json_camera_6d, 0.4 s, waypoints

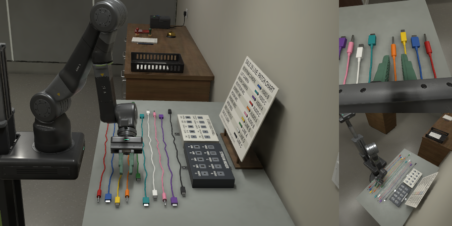R -149 199 1394, 3 88 -48, -99 -2 -10, 22. Base. Camera 1664, 6 -92 -39
{"arm": {"position": [-0.149, 0.199, 1.394], "rotation": [0.096, -0.477, -0.874, -0.995, -0.023, -0.097], "gripper": 0.022}, "base": [0.000, 0.000, 0.000]}

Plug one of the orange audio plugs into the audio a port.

{"arm": {"position": [-0.142, 0.259, 1.369], "rotation": [0.100, -0.476, -0.874, -0.995, -0.022, -0.102], "gripper": 0.022}, "base": [0.000, 0.000, 0.000]}
